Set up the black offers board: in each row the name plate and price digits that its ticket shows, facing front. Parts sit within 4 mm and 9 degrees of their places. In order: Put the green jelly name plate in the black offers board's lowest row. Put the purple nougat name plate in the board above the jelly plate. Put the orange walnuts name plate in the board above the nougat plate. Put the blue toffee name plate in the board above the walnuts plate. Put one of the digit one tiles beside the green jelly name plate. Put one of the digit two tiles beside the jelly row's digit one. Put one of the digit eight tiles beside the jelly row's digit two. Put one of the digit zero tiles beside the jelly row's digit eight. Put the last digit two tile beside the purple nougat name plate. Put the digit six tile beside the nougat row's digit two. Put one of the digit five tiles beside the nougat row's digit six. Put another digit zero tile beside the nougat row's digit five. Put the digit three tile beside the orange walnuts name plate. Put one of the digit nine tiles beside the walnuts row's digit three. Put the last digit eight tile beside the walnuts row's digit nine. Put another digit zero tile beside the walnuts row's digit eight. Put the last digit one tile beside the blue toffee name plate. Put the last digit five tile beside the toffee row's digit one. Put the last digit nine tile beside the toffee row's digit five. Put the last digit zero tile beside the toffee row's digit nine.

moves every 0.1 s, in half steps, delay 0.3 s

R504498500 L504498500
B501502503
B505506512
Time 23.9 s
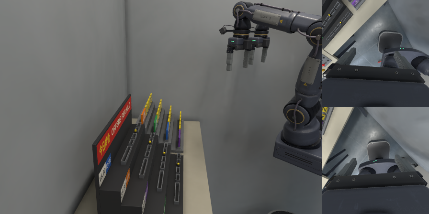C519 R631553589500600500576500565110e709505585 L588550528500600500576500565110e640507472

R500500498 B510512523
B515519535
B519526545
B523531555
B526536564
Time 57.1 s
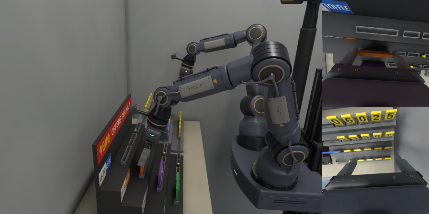C519 R530593603466594503509500600110e621518574 L490614450466594503509500600099e574526418

hold
hold
hold
L502498500500500500510
L502498500500500500508
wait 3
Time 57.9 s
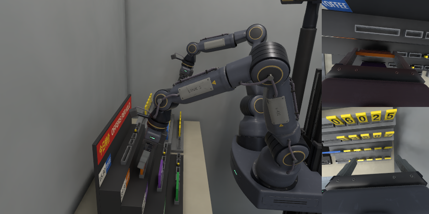C519 R530593603466594503509500600110e621518574 L490615450466594503509500600099e574526418

hold
L504492500
L510480499
L516466501
L524456502
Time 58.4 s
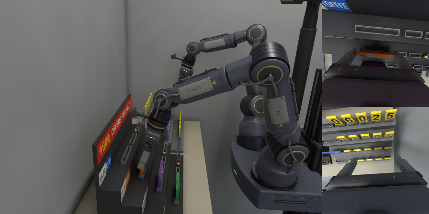C519 R530593603466594503509500600110e621518574 L490615450466594503509500600107e574526418

L533460513
L541480533
L543498556
L541508579
L538512595
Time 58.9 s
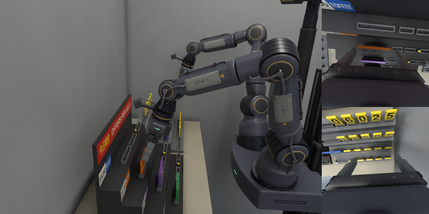C519 R530593603466594503509500600110e621518574 L496606452466594503509500600107e582522418

L537514605
L533512606
L531514608
L531514608
L531514606e461510556
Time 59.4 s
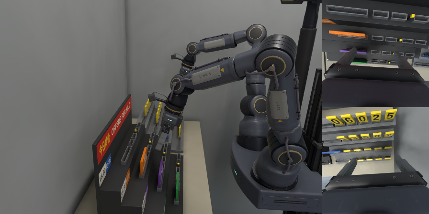C519 R530593603466594503509500600110e621518574 L506609476466594503509500600107e577522426

L531512606e461514562
L531514608
L529514608
L527516608
L521514607
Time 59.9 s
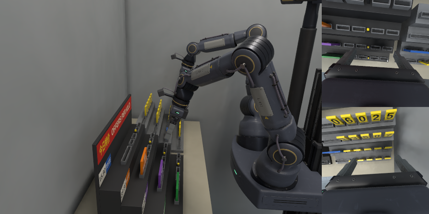C519 R530593603466594503509500600110e621518574 L515613505466594503509501600107e567525443

L517514605
L506516596
L493518585
L485518562
L485520533e483528530
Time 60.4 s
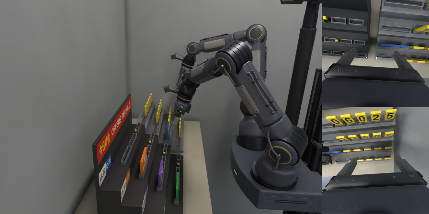C519 R530593603466594503509500600110e621518574 L520617534466594503509501600107e562531466

L491516513
hold
hold
hold
hold
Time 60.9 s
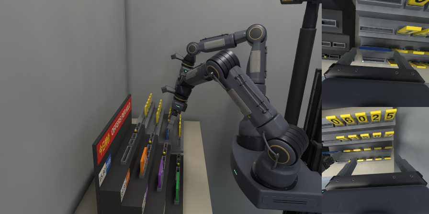C519 R530593603466594503509500600110e621518574 L517622546466594503509500600107e559538475

hold
L502498496
hold
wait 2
L498510498
L494522499
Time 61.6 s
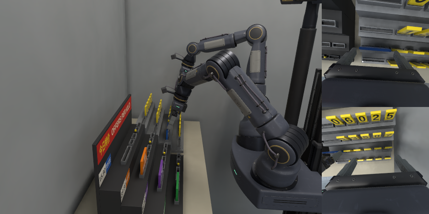C519 R530593603466594503509500600110e621518574 L517622546466594503509500600107e559537474

L490530497
L490530499
L494524499
L498512498
L500506498
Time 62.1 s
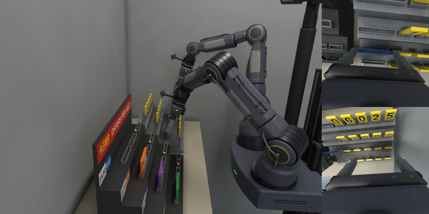C519 R530593603466594503509500600110e621518574 L515627546466594503509500600107e557539476

hold
hold
L502498498500500500486
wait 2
L502498498
hold
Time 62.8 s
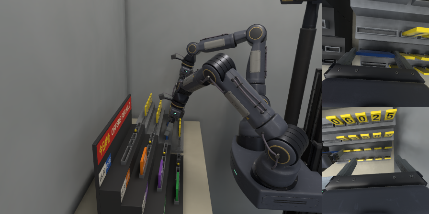C519 R530593603466594503509500600110e621518574 L515630546466594503509500600107e556541477

hold
L502496498500500502492
L502484498
L502468496
L503446490
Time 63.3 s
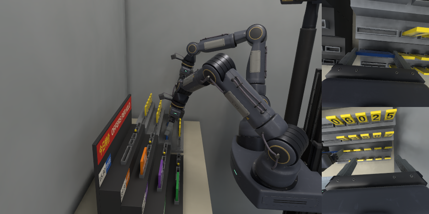C519 R530593603466594503509500600110e621518574 L515630546466594503509500600099e556541477

L504428480
L503420466
L497422448e511468443
L486434427
L478444412
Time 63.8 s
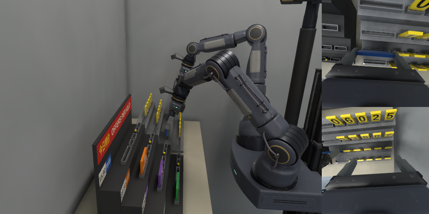C519 R530593603466594503509500600110e621518574 L515618543466594503509500600099e560534470

L473450402
L471454400
L467460396
L467462396
L467464396
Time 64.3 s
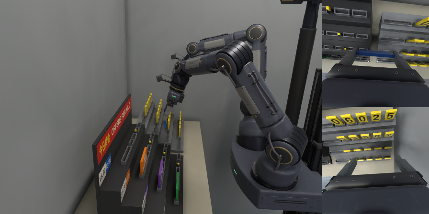C519 R530593603466594503509500600110e621518574 L509602522465594503510500600099e564527450

L467462398
L469464398
L467462396
L467464396
L467466398e516502458
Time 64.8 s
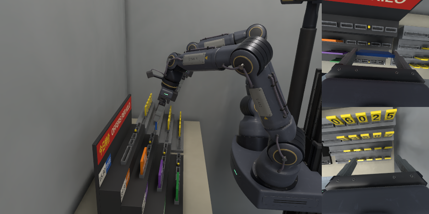C519 R530593603466594503509500600110e621518574 L500592495466594503510500600099e572523433

L465468395
L463474399
L460484407
L459498417
L461520441500500500500
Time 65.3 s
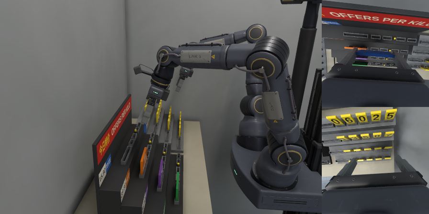C519 R530593603466594503509500600110e621518574 L490583467466594503510500600099e576523422

L465540467
L469556489
L474562498
L482552504
L492534501
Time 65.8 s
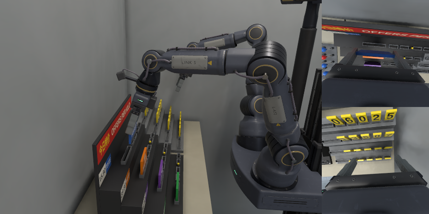C519 R530593603466594503509500600110e621518574 L479588451466594503510500600099e571527420

L500516500
hold
hold
hold
hold
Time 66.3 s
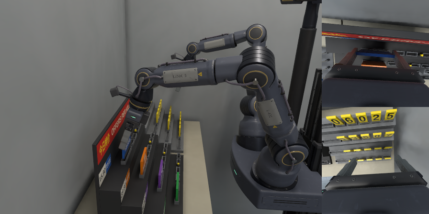C519 R530593603466594503509500600110e621518574 L476598451466594503510500600099e567529420

hold
hold
L502498500
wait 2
L500506500
L500512500
L500514500
L502512500
L502512500
L502510500
